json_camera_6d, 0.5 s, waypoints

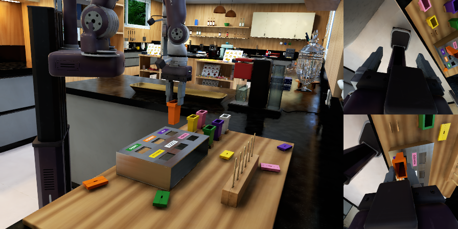R 11 -48 956, -5 96 27, 88 17 -43, 33. L -16 -272 1230, -6 96 27, 21 27 -94, 94. Base. Camera 404, 6 -96 -27
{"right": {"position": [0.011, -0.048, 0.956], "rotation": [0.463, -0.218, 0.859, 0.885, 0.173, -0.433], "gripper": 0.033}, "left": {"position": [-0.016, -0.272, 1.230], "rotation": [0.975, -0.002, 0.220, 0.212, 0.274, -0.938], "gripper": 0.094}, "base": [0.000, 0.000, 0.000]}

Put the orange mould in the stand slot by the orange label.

{"right": {"position": [-0.032, -0.026, 0.858], "rotation": [0.464, -0.206, 0.862, 0.884, 0.173, -0.434], "gripper": 0.022}, "left": {"position": [-0.016, -0.272, 1.231], "rotation": [0.976, -0.004, 0.220, 0.212, 0.273, -0.938], "gripper": 0.094}, "base": [0.000, 0.000, 0.000]}
